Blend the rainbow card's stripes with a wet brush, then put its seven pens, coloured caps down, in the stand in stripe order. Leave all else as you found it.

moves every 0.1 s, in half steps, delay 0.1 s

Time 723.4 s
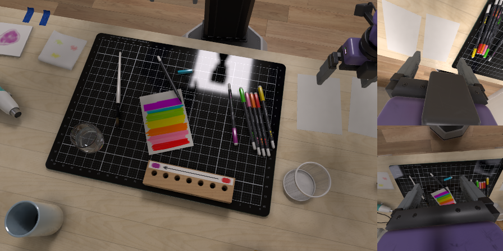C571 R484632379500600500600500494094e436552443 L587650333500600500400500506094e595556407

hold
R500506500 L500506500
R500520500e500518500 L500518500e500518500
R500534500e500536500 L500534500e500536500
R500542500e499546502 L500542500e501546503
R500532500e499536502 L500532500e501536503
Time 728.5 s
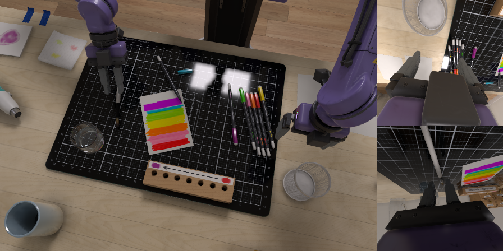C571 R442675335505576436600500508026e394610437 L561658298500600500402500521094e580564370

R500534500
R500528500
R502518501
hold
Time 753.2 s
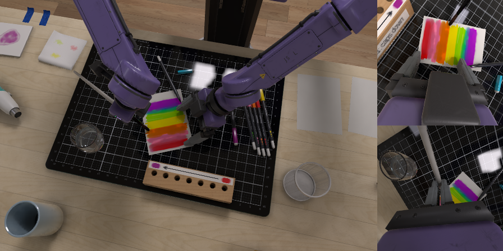C571 R456665317468594514541500591010e440587381 L491682313439578485476500597094e582585351

R562502514
R561502513
R561502513
R561502513
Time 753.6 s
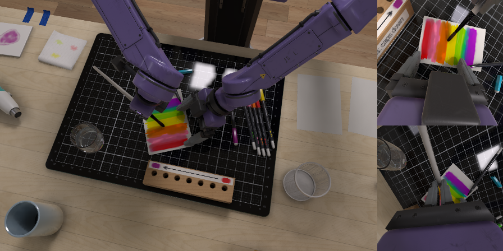C571 R467665320468594514541500591010e444586380 L491682313439578485476500597094e582585351

R557502515
R550502518
R516502513
R475502503e478502505
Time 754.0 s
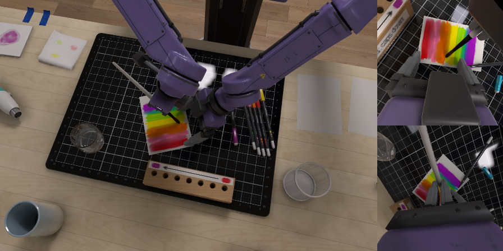C571 R477665324468594514541500591010e449584380 L491682313439578485476500597094e582585351

R443502492e462508507
R437502488e462510507
R438502486
R439500484
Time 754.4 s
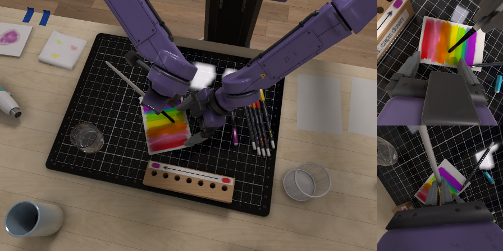C571 R468665323469594514541500591010e442585381 L491682313439578485476500597094e582585351

R439500484
R439500484
R438502489
R444502495
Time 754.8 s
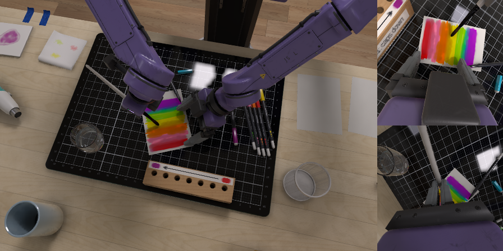C571 R457665320469594514542500591010e438586383 L491682313439578485476500597094e582585351

R477502506e480502509
R514500516
R543500518
R552500515
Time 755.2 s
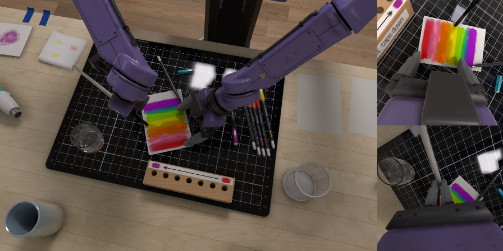C571 R454665321469594514541500591010e436585384 L491682313439578485476500597094e582585351

R553502510
R553502510
R552502512
R552502512
